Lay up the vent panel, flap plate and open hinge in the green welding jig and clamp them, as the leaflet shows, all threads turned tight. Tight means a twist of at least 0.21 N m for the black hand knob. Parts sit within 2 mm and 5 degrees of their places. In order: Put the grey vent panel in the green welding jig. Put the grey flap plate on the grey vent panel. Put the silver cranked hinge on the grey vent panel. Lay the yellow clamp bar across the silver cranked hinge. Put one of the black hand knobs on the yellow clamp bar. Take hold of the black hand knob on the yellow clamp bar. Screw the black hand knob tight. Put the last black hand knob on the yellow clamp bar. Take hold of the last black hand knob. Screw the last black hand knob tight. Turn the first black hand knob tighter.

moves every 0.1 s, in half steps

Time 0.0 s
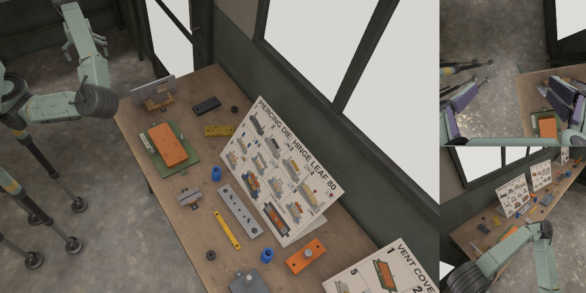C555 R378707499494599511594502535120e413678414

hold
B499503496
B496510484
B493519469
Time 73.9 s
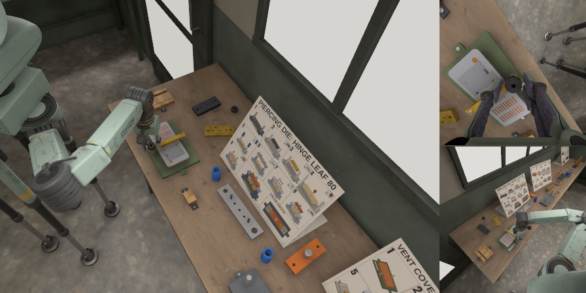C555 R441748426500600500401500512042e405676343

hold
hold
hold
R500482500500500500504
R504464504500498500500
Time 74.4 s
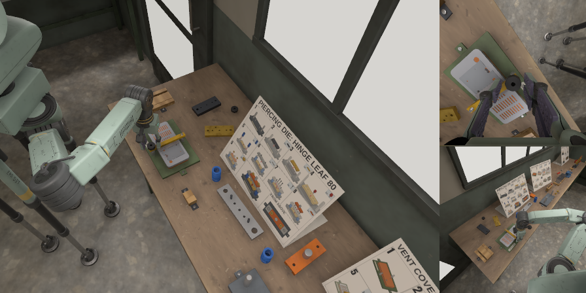C555 R441745426500600500401500511045e405675343

R523464517500492497500
R546472530500482492500e537504522
R567480545500460480500e563540521
R583486558501436470500e567548526
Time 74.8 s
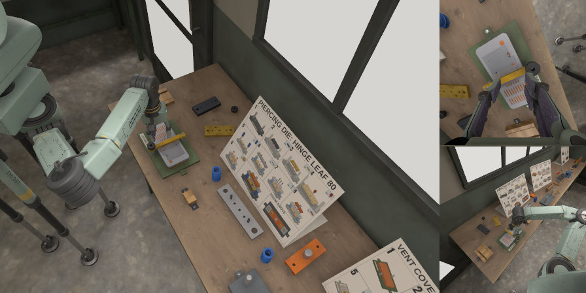C555 R452739434510599502401510488046e413678347

R589492563498424465500e557532530
R590494565494420463500
R590496565491420469500
R589500563485420478500
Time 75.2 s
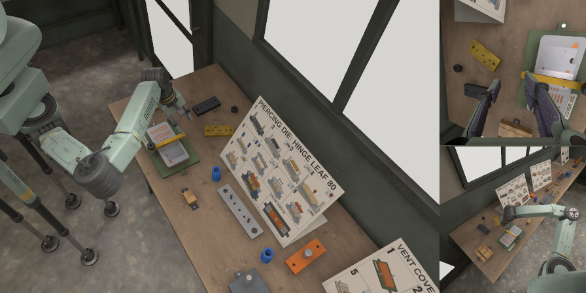C555 R472738448530595509430528435046e425683355

R590504565481420482500
R590504565478420485500
R589506563477422486500
R589508563476420488500
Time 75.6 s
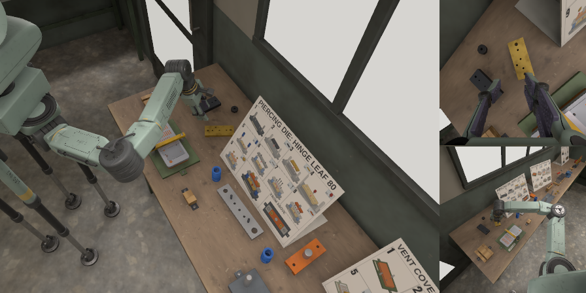C555 R492739462532594512483518403046e437686369

R589512563473420502500
R586514561471422513500
R573514554475430520500
R562514545479442522500
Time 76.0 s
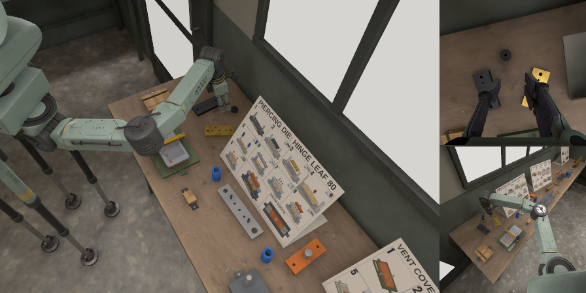C555 R509742475515599507537501407046e448690393

R557516541482448522500
R553520540488460519500
R549524536493474513500
R537530525496482507500
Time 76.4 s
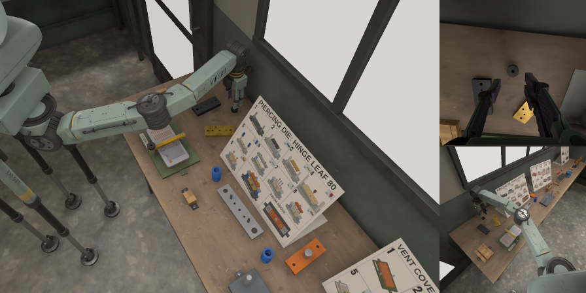C555 R520746483500600501560501420046e451696422

R519536512497492503500
R507528504499498499500
R503512500
hold
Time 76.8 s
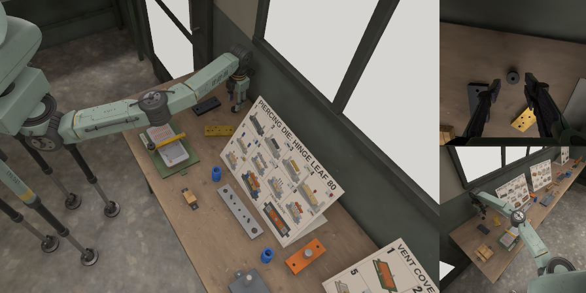C555 R521751484500600500562500422046e451699428

hold
R501516499
R500532500
R500532500
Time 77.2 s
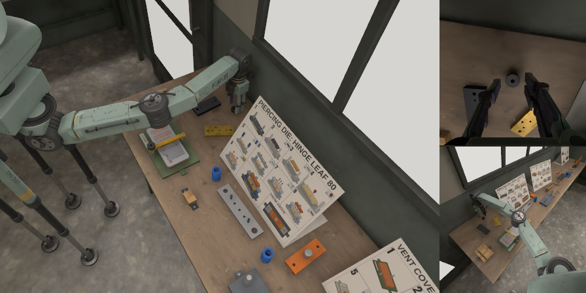C555 R521756484500600500562500422046e452700427

R500524500
R500522500
R500520500
R500512500
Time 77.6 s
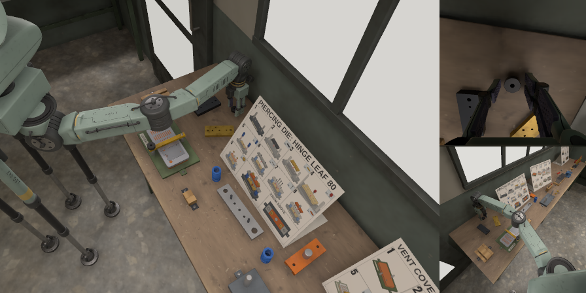C555 R521760484500600500562500421046e452703426

hold
hold
R500500500500500500475
hold
hold
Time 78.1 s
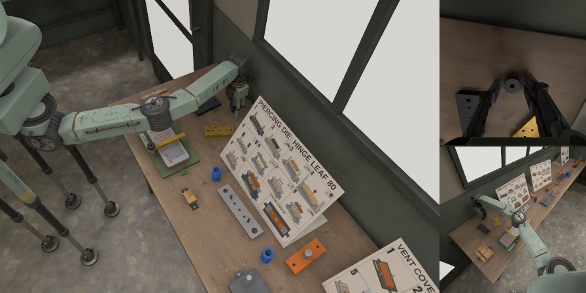C555 R521760484500600500562500421042e452703426

hold
hold
hold
hold
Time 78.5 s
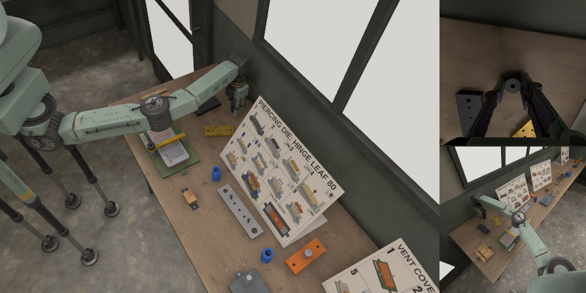C555 R521760484500600500562500421030e452703426

hold
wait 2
R497480500
R494460497500494497500
R481454485501474490500
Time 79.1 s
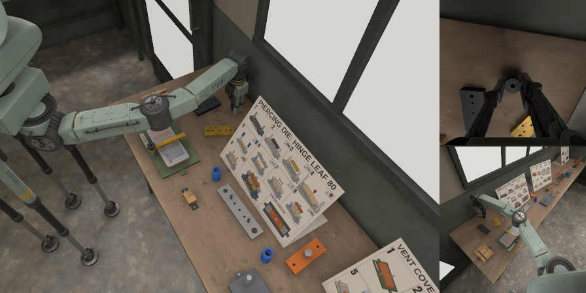C555 R521756483501600500563499423030e452701424

R468460472504454484500
R461462465505432477500
R455464463501410470500
R450466460494396466500
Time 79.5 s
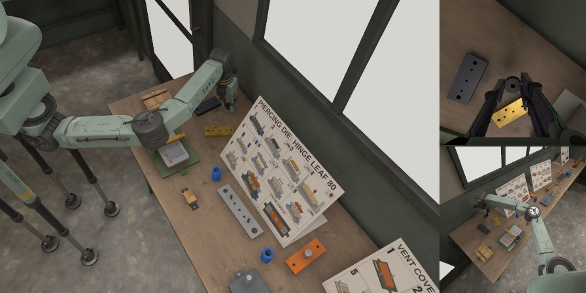C555 R513747477518598506592485463030e450694399

R450470460484394468500
R448472459477392475500
R445474459471394484500
R447476457466396489500
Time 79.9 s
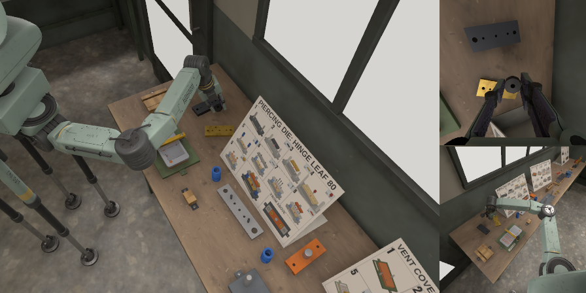C555 R501741467531594512584467544030e443689379

R447478457464396491500
R445478456463394492500
R443480456463394495500
R443484456465396502500
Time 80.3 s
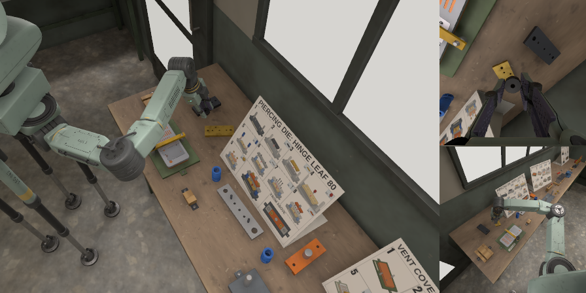C555 R489736458529595510522483596030e436686369

R443488456466394512500
R441492454468392519500
R441498454472392523500
R447510457479408524500
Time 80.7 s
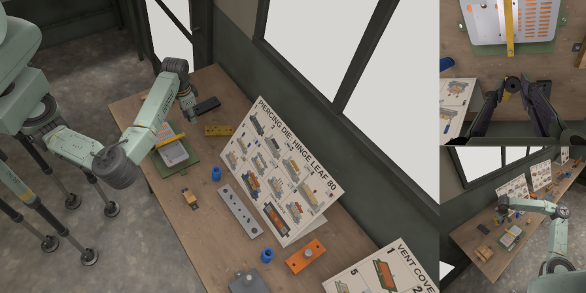C555 R476734448512599504445503584030e433687363

R450526460486424523500
R464540474493454516500
R486546489497480509500
R497536497
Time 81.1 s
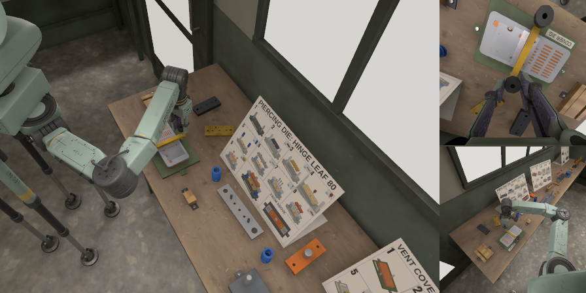C555 R468742442500600500418500557030e433694360

hold
hold
R500500500
hold
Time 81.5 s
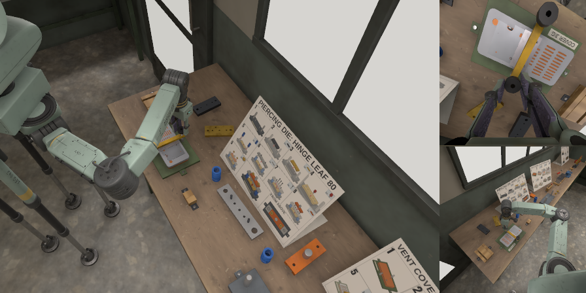C555 R468744442500600500417500556030e433695360

hold
R500500500
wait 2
R500506500
R500512500
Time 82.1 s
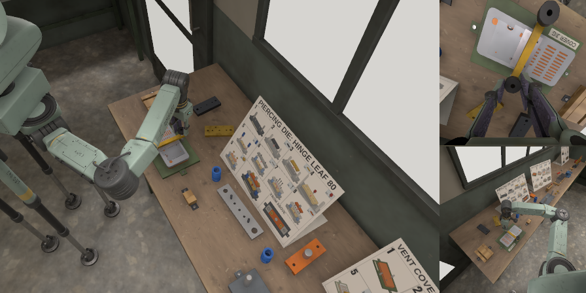C555 R468745442499600500417500556030e433695360

R500514500
R500512500
hold
hold
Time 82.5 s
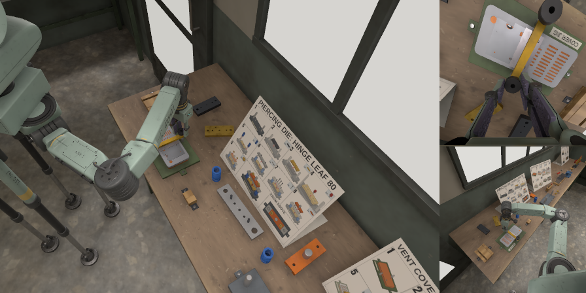C555 R468747442500600500417499556030e433696359

R500504500499550499500
R500504500499600499500
R500504500499614499500
R500504500499618499500
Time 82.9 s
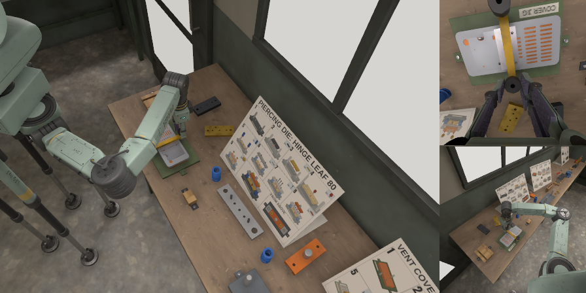C555 R468747442500600500473500596030e432692359

R500504500499618499500
R500504500499618499500
R500504500499618499500
R501504501500616500500
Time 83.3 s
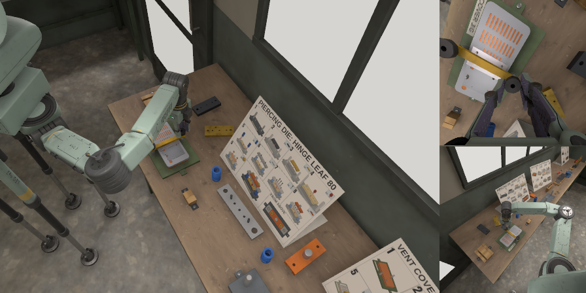C555 R468747442500600500558500582030e430685360

R501504501500618500500e500494503
R501504501500620500500
R501504501500618500500e500496503
R503504500500618500500e503508500
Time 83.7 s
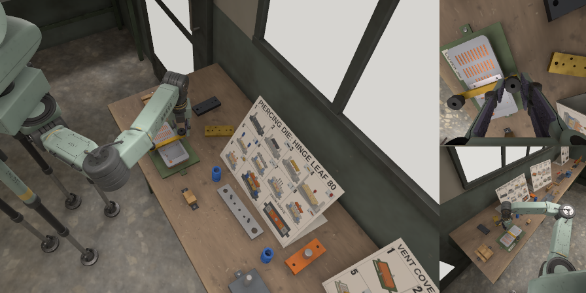C555 R468747442500600500600500506030e429683361

R503504500500620500500e500500500
R503504500500618500500e503506500
R503504500500620500500
R503504500500618500500e500500500
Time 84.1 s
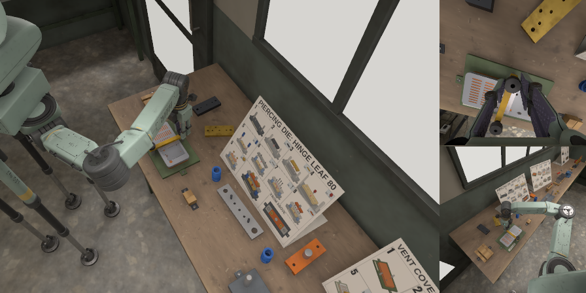C555 R468747442500600500567500426030e429682361

R501504499500618500500e501506499
R501504499500618500500e500500500
R501504499500618500500e501506499
R501504499499618499500e500500500
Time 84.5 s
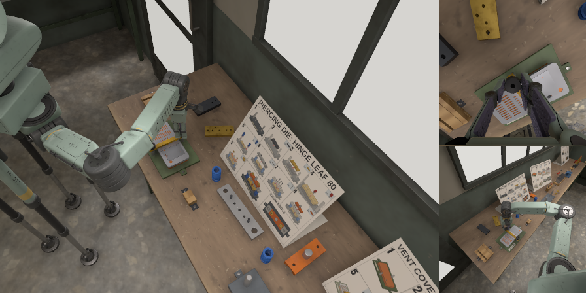C555 R468747442500600500485500401030e430683360

R501504499499616499500e501506499
R501504499500620500500e500500500
R501504499500618500500e499496501
R501504499499616499500e500504497
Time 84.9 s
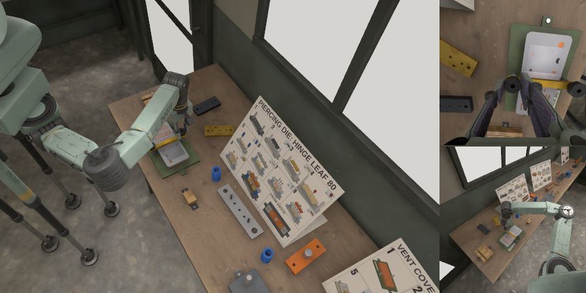C555 R468747442500600500414500450030e429683360

R501504499499616499500
R501504499500610500500
R501504499500568500500
R501504499499524499500
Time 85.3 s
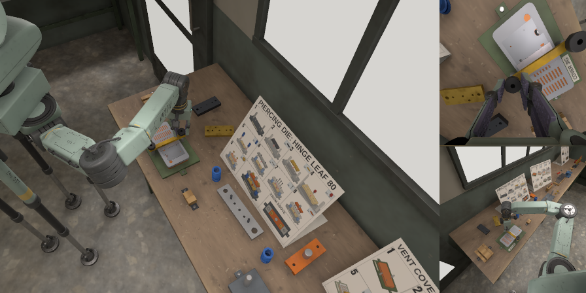C555 R468747442500600500401500510030e428679361

hold
hold
R501504499500502500510
R501504499500500500507
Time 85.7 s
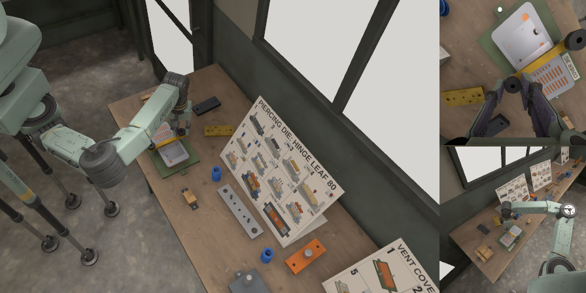C555 R468747442500600500401500512033e428679361

R500504500499500499500
hold
R500500500500492500500
R500500500500450500500e507522496
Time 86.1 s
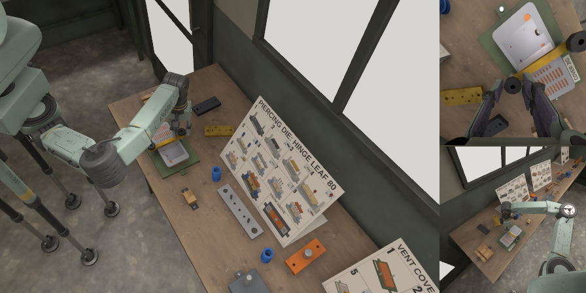C555 R468747442500600500400500504037e428679361

R501500499500408500500
R500500500500390500500
R501500501500384500500
R501500501499384501500
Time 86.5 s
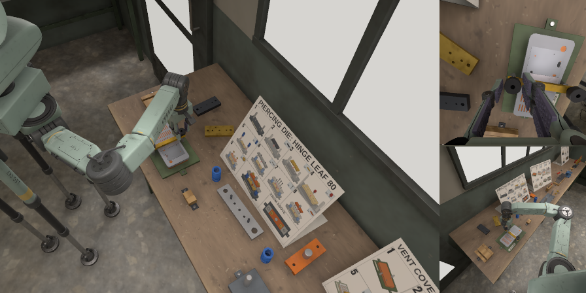C555 R468747442500600500431500427037e430687360

R501500501499386501500e513538498
R500500500500386500500
R500500500500382500500
R500500500500384500500
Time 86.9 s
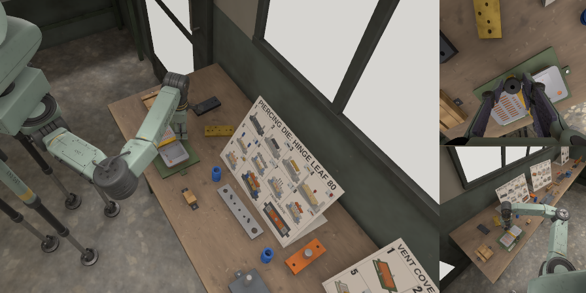C555 R468747442500600500512500401037e433694360

R500500500500382500500
R500500500500384500500
R499500501500384500500
R499500501500384500500e503514500
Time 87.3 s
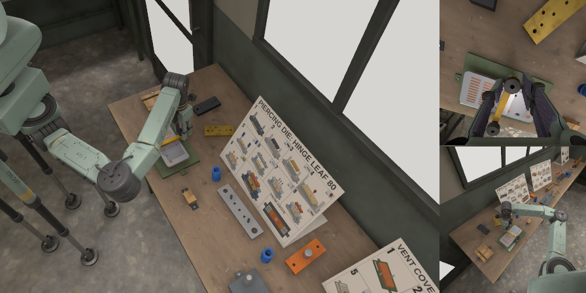C555 R468747442500600500584500446037e434699360

R500500500500384500500e500494503
R500500500499382501500
R500500500500384500500
R499500501500384500500e499496499
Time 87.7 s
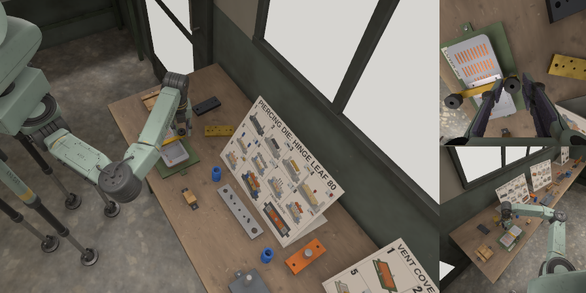C555 R468747442500600500595500532037e434700360

R499500499500386500500e496484499
R500500500500384500500
R500500500500384500500
R500500500500384500500e499490501
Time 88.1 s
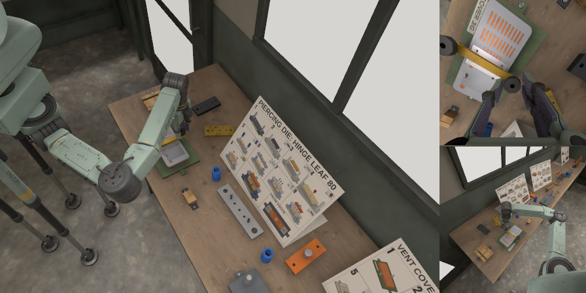C555 R468747442500600500536500593037e434700360

R499500499499384501500
R499498499500384500500
R500500500500384500500
R501502499500382500500
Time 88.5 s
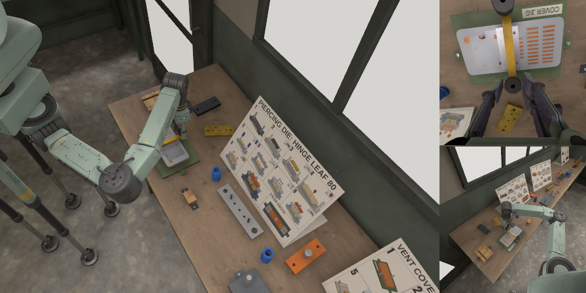C555 R468747442500600500450500586037e434702360

R500500500500394500484
R500500500500432500500
hold
hold
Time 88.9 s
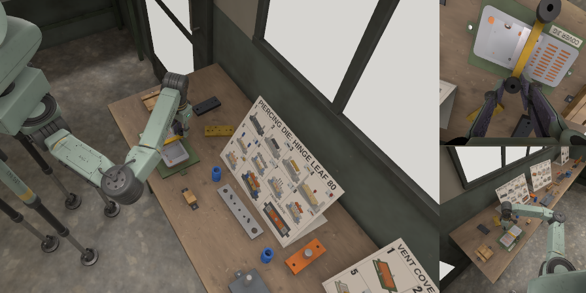C555 R468747442500600500419500559030e435704360

hold
hold
R500500500500508500500
R500500500500550500500
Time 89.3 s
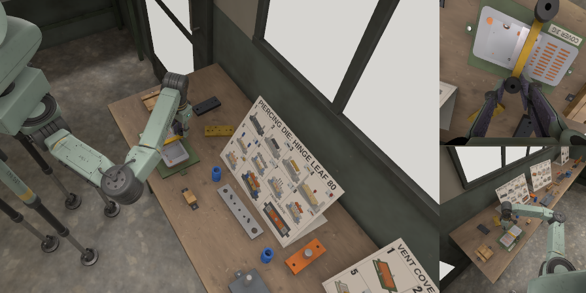C555 R468747442500600500424500565030e435704360

R500500500500594500500
R500500500500612500500
R501500501500618500500
R501500501500618500500
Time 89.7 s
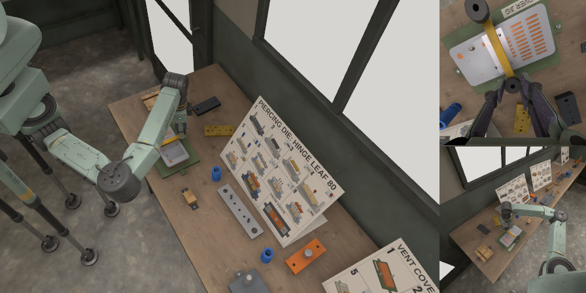C555 R468747442500600500499500600030e434699359

R501500501500620500500
R501500501500618500500
R503500500500618500500
R503500500499616499500
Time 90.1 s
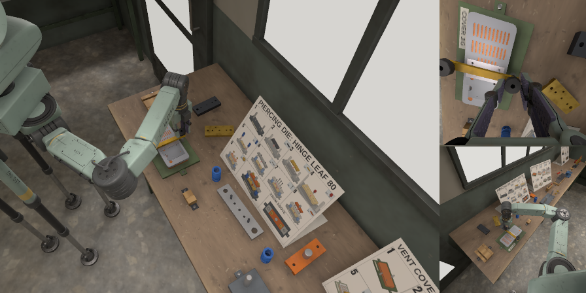C555 R468747442500600500577500563030e432693359

R503500500499618499500
R503500500500618500500
R503500500500616500500
R501500499499618499500
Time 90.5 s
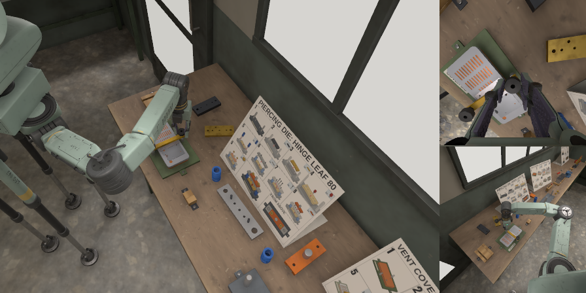C555 R468747442500600500598500478030e430686360

R501500499499618499500e493476504
R501500499500616500500e500500500
R501500499500618500500
R501500499499618499500e500498500
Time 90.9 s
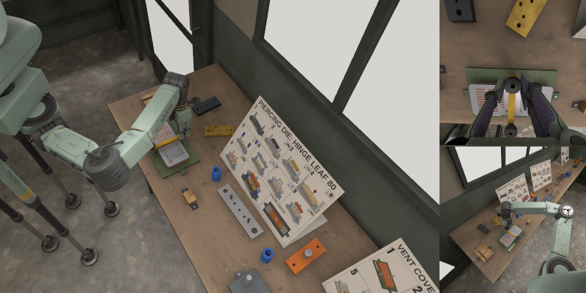C555 R468747442500600500544500410030e429683360

R501500499499618499500e500504497
R501500499500616500500e500500500
R501500499499618499500e501502501
R501500499499620499500
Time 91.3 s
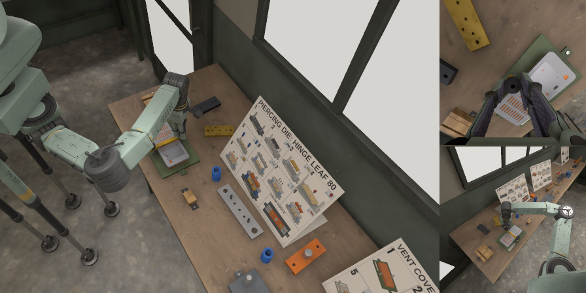C555 R468747442500600500458500409030e430684360

R500500500500616500500e500498500
R500500500500618500500e501500501
R500500500500618500500
R500500500500616500500
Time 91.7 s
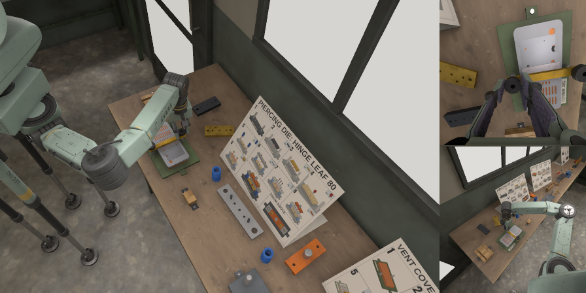C555 R468747442500600500403500477030e429681361

R500500500500610500500e489466509
R500500500500566500500
R500500500500522500500
hold
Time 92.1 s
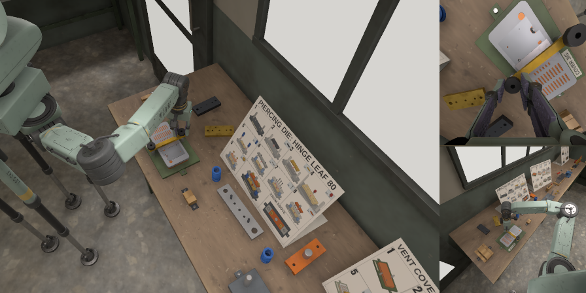C555 R468747442500600500402500518030e427676362

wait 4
R500498500
hold
hold
R500498500500500500510
R500498500500500500507
hold
hold
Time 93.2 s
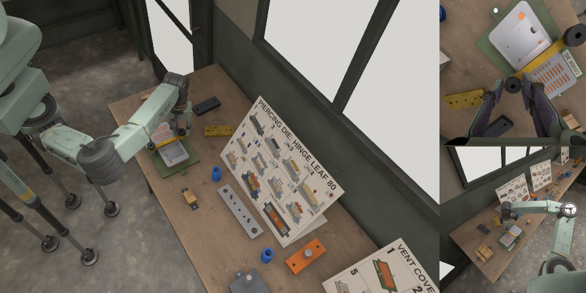C555 R468747442500600500402500518037e427676362

R500500500500474500500
R500502500500426500500
R500502500499394501500
R501500501500384500500
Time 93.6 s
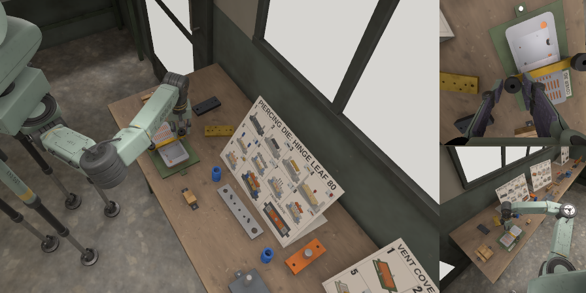C555 R468747442500600500404500471037e429680361

R501500501500382500500e514542494
R500500500500382500500
R501500501500384500500
R501500501500382500500
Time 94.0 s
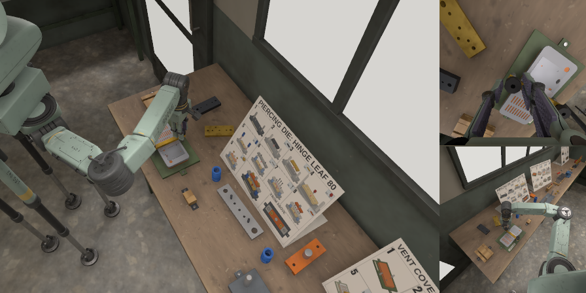C555 R468747442500600500464500407037e431689360

R500500500500384500500
R500500500500384500500
R500500500500384500500e508532500
R500500500500384500500
